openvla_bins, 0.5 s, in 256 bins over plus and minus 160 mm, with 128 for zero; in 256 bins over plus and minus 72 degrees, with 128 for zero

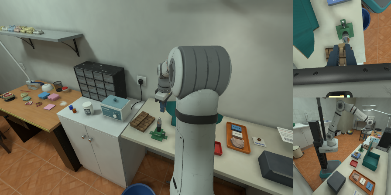R 91 62 761, 1 82 57, -52 49 -70, 14. Base. Camera 692, 0 -83 -56

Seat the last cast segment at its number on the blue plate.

186 154 117 128 186 168 22 128 128 128
